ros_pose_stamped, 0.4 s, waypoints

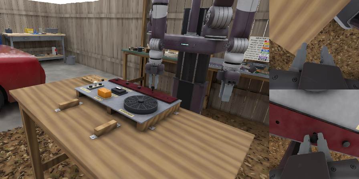R 306 -3 102, 0 -1 -100, 50 -86 0, 19. L 247 346 132, 0 0 -100, -85 -53 0, 35. Base. Camera 1048 528 413, -70 -63 -35, -68 73 5
right_pose: {position: {x: 0.3055, y: -0.0028, z: 0.1024}, orientation: {x: 0.965, y: 0.261, z: -0.002, w: 0.002}}
right_gripper: {position: 0.0186}
left_pose: {position: {x: 0.2468, y: 0.3458, z: 0.1322}, orientation: {x: -0.873, y: 0.487, z: -0.001, w: 0.001}}
left_gripper: {position: 0.0345}
base: {forward: 0.0000, left: 0.0000, turn_left: 0.000}

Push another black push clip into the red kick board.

right_pose: {position: {x: 0.3036, y: -0.0033, z: 0.0936}, orientation: {x: 0.965, y: 0.261, z: -0.002, w: 0.002}}
right_gripper: {position: 0.0000}
left_pose: {position: {x: 0.2468, y: 0.3457, z: 0.1321}, orientation: {x: -0.873, y: 0.487, z: -0.001, w: 0.002}}
base: {forward: -0.0001, left: 0.0000, turn_left: 0.000}
